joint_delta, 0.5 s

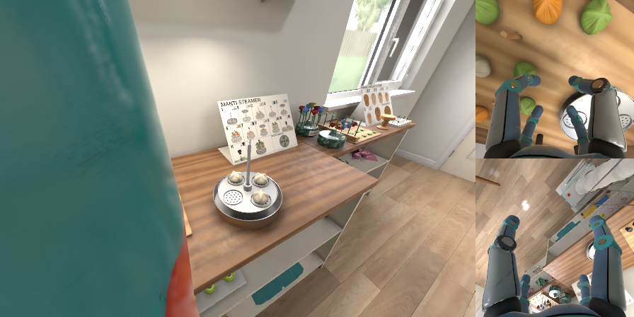R joints 92 33 -49 93 98 -115 -8, 412 -74 505, 0 0 -100, 0 100 0, 126, tips 0 -73 123, 72 0 123, 0 72 123, -72 0 123. L joints -57 23 53 89 -119 78 1, -159 653 89, 1 0 -100, 37 93 0, 60, tips 0 37 123, 37 0 123, 0 -37 123, -37 0 123. Torso joints 611. Base. Head 60 32. Camera 120 78 427, 42 74 -53, 87 -50 0

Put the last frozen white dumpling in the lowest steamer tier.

L499420621377489502429499t500500500i500500500m500500500r500500500 E499500
